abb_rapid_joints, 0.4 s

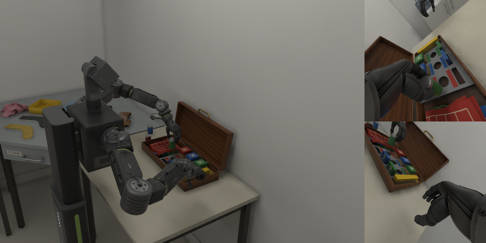R joints 102 110 -117 139 66 -35 12, 372 -316 147, 19 9 -98, 89 41 21, 43, tips 12 12 104, 18 67 105, 3 68 105, -11 68 102, -24 69 92. L joints 95 44 -109 97 114 -43 -38, 513 101 130, 0 0 -100, -20 98 0, 29, tips 12 -20 104, 18 -62 105, 3 -63 105, -10 -57 102, -23 -59 92. Torso joints 712. Base. Camera -394 -1358 1048, 50 75 -42, 84 -55 2
T_ROB_R: MoveAbsJ [101.7,109.8,-116.5,139.5,66.4,-34.5,11.8], vmax, fine, tool0;
T_ROB_R: g_MoveTo 43.4;
T_ROB_R: Set_thumb [12.2,11.7,104.3];
T_ROB_R: Set_index [17.5,67.4,105.3];
T_ROB_R: Set_middle [3.1,67.9,105.0];
T_ROB_R: Set_ring [-10.8,67.9,102.2];
T_ROB_R: Set_little [-23.5,69.3,91.5];
T_ROB_L: MoveAbsJ [95.2,44.0,-108.7,97.5,114.1,-42.7,-37.9], vmax, fine, tool0;
T_ROB_L: g_MoveTo 29.4;
T_ROB_L: Set_thumb [12.4,-20.4,104.2];
T_ROB_L: Set_index [17.7,-62.3,105.4];
T_ROB_L: Set_middle [3.3,-62.5,105.1];
T_ROB_L: Set_ring [-10.2,-56.9,101.9];
T_ROB_L: Set_little [-23.1,-58.8,92.0];
Set_torso [711.7];
Set_base [0.0,0.0,0.0];

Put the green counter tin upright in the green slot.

T_ROB_R: MoveAbsJ [101.7,109.9,-116.4,139.5,66.6,-34.5,11.6], vmax, fine, tool0;
T_ROB_R: g_MoveTo 43.7;
T_ROB_R: Set_thumb [12.4,12.0,104.3];
T_ROB_R: Set_index [17.5,67.2,105.3];
T_ROB_R: Set_middle [3.2,68.0,105.0];
T_ROB_R: Set_ring [-10.7,67.4,102.3];
T_ROB_L: MoveAbsJ [93.6,32.0,-106.6,93.5,114.1,-42.8,-37.5], vmax, fine, tool0;
T_ROB_L: g_MoveTo 14.4;
T_ROB_L: Set_thumb [14.3,-36.9,100.1];
T_ROB_L: Set_index [17.1,-51.0,103.2];
T_ROB_L: Set_middle [3.6,-57.3,103.9];
T_ROB_L: Set_ring [-10.3,-57.3,101.9];
T_ROB_L: Set_little [-22.6,-59.0,92.0];
Set_base [0.0,-0.1,0.0];
